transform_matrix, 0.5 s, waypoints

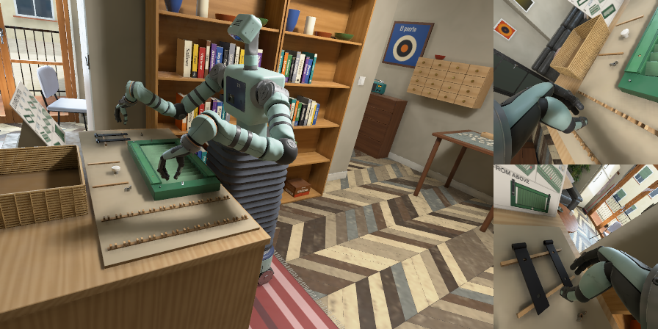R 546 -330 113, -1 1 -100, 41 -91 -1, 35, tips 13 16 104, 20 63 105, 5 63 105. L 521 401 163, -1 0 -100, -94 34 1, 12, tips 12 -27 104, 20 -51 105, 6 -52 105. Base. Camera 786 1204 600, -51 -76 -40, -85 50 13
right matrix: 0.913 0.409 -0.007 0.546 0.409 -0.913 0.013 -0.330 -0.001 -0.015 -1.000 0.113; gripper: 0.035; thumb: 0.013 0.016 0.104; index: 0.020 0.063 0.105; middle: 0.005 0.063 0.105
left matrix: -0.343 -0.939 -0.005 0.521 -0.939 0.343 0.004 0.401 -0.002 0.006 -1.000 0.163; gripper: 0.012; thumb: 0.012 -0.027 0.104; index: 0.020 -0.051 0.105; middle: 0.006 -0.052 0.105
base: 0.000 0.000 0.000

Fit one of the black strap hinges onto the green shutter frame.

right matrix: 1.000 0.012 -0.001 0.596 0.012 -1.000 0.010 -0.384 -0.001 -0.010 -1.000 0.084; gripper: 0.038; thumb: 0.013 0.014 0.104; index: 0.019 0.064 0.105; middle: 0.005 0.065 0.105
left matrix: -0.343 -0.939 -0.004 0.521 -0.939 0.343 0.004 0.401 -0.002 0.005 -1.000 0.163; thumb: 0.013 -0.027 0.104
